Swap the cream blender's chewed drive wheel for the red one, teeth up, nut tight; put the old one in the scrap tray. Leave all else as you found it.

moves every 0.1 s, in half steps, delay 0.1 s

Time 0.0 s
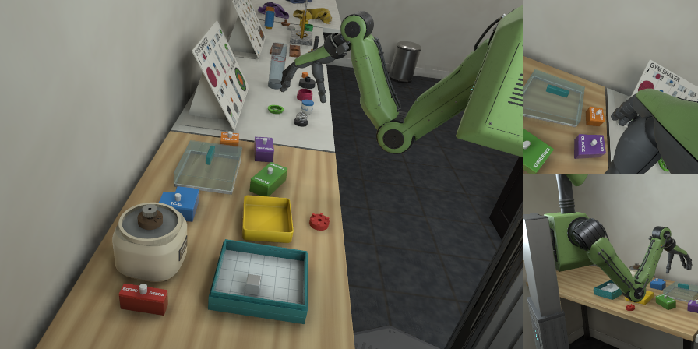C533 R538608525500600500412500547096t515488623i521606624m504606625r487607622e599618496

hold
R500496500
R500488500e500488500
R500476500e502476500
R500466500e502464498
R500458498e500458500
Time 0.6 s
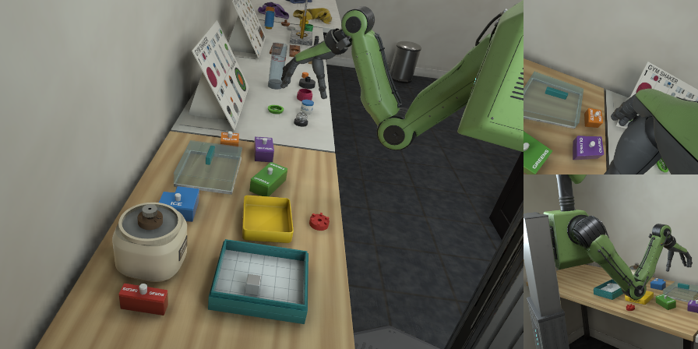C533 R538604525500600500412500547096t515488623i521606624m504606625r487607622e599615496

R500448500e494452503
R500446500e492452505
R500454500e498456502
R500456500e500458500
R500458500e502458498
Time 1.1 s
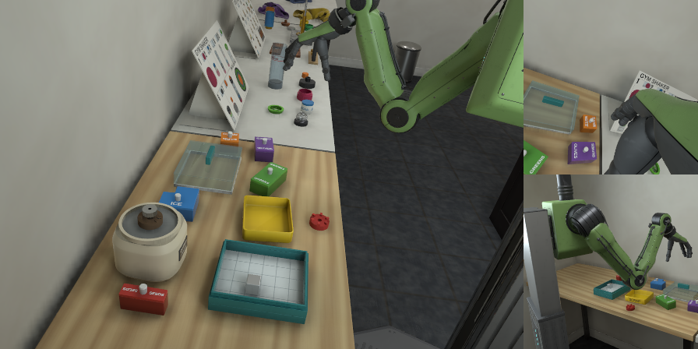C533 R538591525500600500412500547096t515488623i521606624m504606625r487607622e598603497

R500458500e502458500
R500458500e500458500
R500456500e498458500
R500458500e500460500
R500460500e500460500
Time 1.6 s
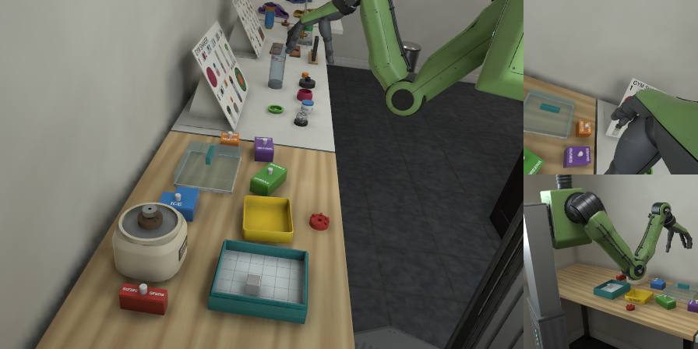C533 R538580525500600500412500547096t515488623i521606624m504606625r487607622e598592497

R500460498e500460500
R500462498e502462498
R500460500e502460500
R500458500e500458500
R500458500e500458500
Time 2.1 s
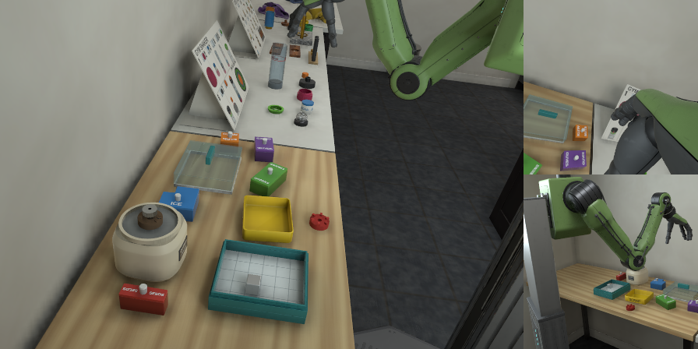C533 R538569525500600500412500547096t515488623i521606624m504606625r487607622e598581497

R500460500e502460500
R500464500e504462498
R500474500e510468495
R500486500e508480495
hold
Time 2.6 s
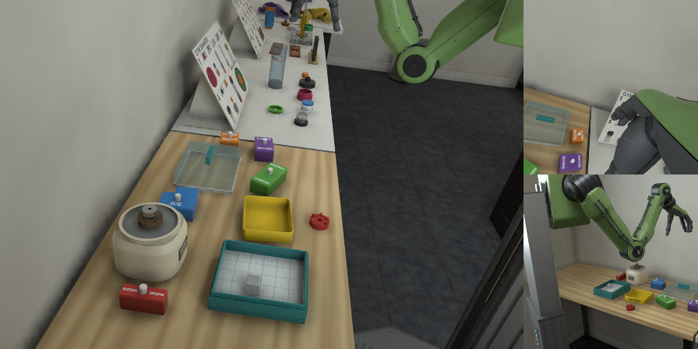C533 R538560525500600500412500547096t515488623i521606624m504606625r487607622e598571497

hold
hold
hold
hold
B500500501
B501500506
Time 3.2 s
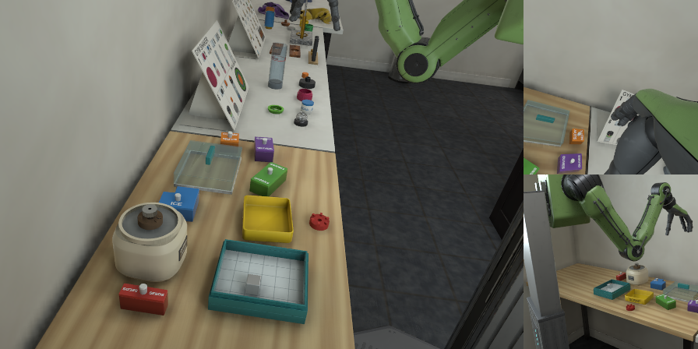C533 R538560525500600500412500547096t515488623i521606624m504606625r487607622e599570496

B502500513
B503500521
R496500498 B504500528
B506500535
B507500542
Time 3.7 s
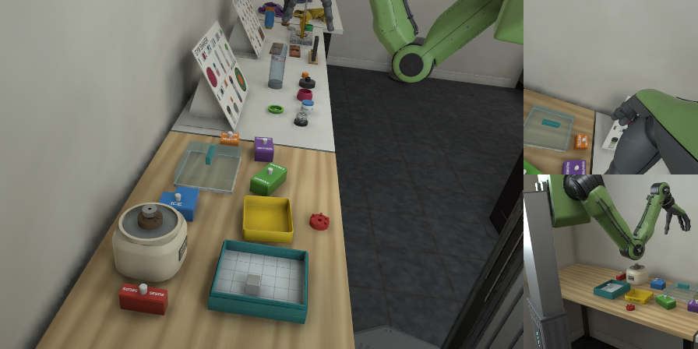C533 R532560520500600500409500542096t515488623i521606624m504606625r487607622e594570495

B508500548
B509500554
B510501559
B510501565
B511501569
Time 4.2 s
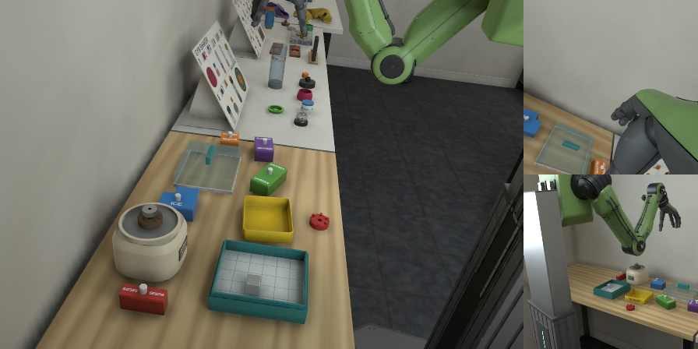C533 R513560501500600500403500525096t515488623i521606624m504606625r487607622e579570488

R500500496 B512501573
B512501577
B513501581
B513501583
R500498498 B514501584
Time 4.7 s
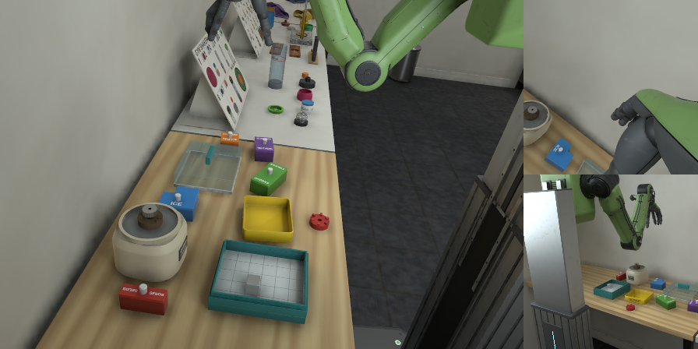C533 R492560467500600499400500498096t515488623i521606624m504606625r487607622e559570472

B514501586
B514501587
B514501587
B514501586
B514501585
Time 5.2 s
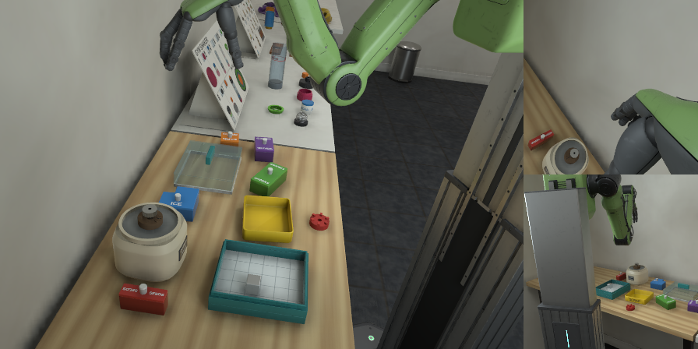C533 R480560422500600499406500467096t515488623i521606624m504606625r487607622e542570448

B513501583
B513501580
B512501578
B512501574
B511501569
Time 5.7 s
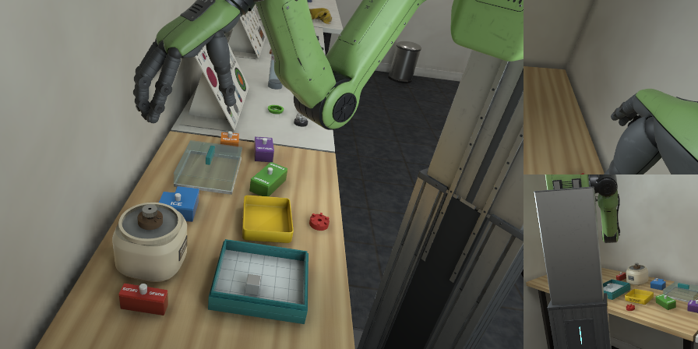C533 R483560378500600500420500440096t515488623i521606624m504606625r487607622e534570422

B510501564
B509501560
R502500502 B509501554
B508501548
B507501541
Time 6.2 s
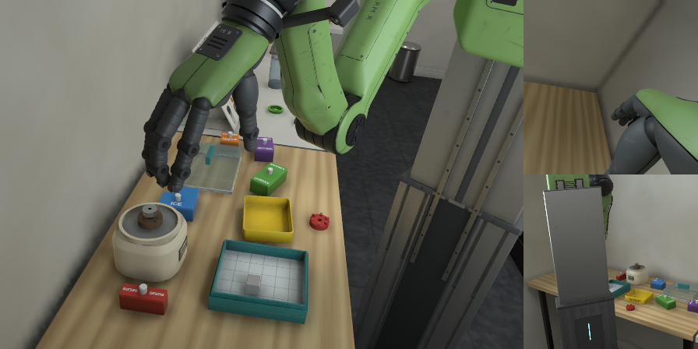C533 R494560346500600500436500423096t515488623i521606624m504606625r487607622e533570400

B506501534
R500498502 B505501528
B503501521
B502501513
R500500502 B501501506
